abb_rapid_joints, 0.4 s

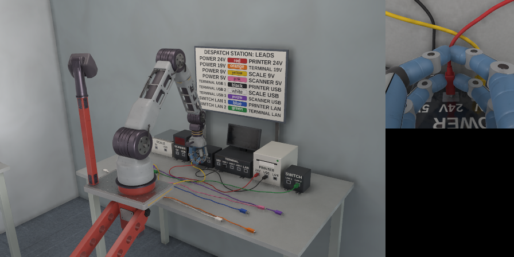R joints 0 40 115 0 26 -84, 766 -1 848, -1 0 -100, 10 100 0, 0, tips 19 -4 145, 18 6 145, -18 11 146, -18 -11 146. Torso joints 441. Base. Camera -838 -1025 1661, 80 52 -31, 54 -84 -4
MoveAbsJ [0.1,39.8,114.6,-0.2,25.9,-84.2], vmax, fine, tool0;
g_MoveTo 0.0;
Set_thumb [18.8,-4.0,145.1];
Set_index [18.4,6.0,145.5];
Set_middle [-18.4,10.8,146.0];
Set_ring [-18.4,-10.8,146.2];
Set_torso [441.0];
Set_base [0.0,0.0,0.0];

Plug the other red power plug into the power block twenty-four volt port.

MoveAbsJ [0.2,40.6,112.7,-0.2,26.8,-84.4], vmax, fine, tool0;
g_MoveTo 0.5;
Set_thumb [18.8,14.8,133.2];
Set_index [18.4,-22.6,127.1];
Set_middle [-18.4,-21.0,127.4];
Set_ring [-18.4,21.2,127.4];
